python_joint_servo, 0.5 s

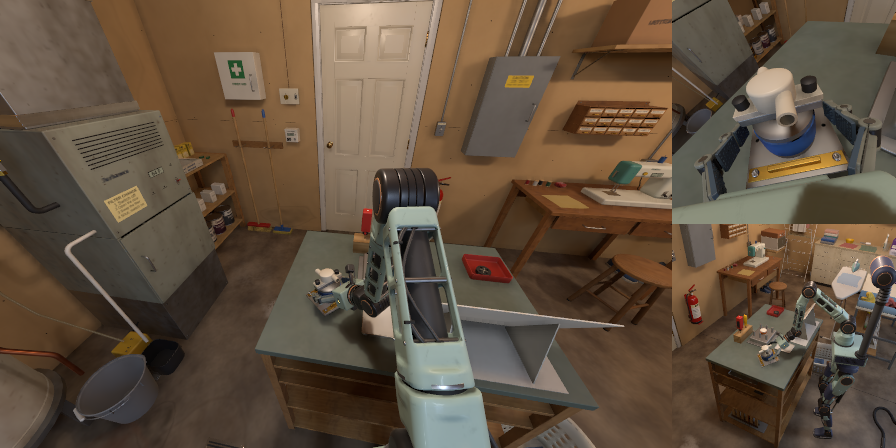R joints 5 49 0 127 -36 -51 3, 577 83 57, 70 40 -59, 49 -87 -1, 123. Torso joints 446. Base. Camera 8 124 740, 82 -10 -56, -12 -99 0
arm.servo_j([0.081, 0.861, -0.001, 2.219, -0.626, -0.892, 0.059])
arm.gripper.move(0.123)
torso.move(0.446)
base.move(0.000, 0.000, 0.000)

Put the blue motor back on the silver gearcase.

arm.servo_j([0.078, 0.860, 0.000, 2.220, -0.619, -0.891, 0.057])
arm.gripper.move(0.081)
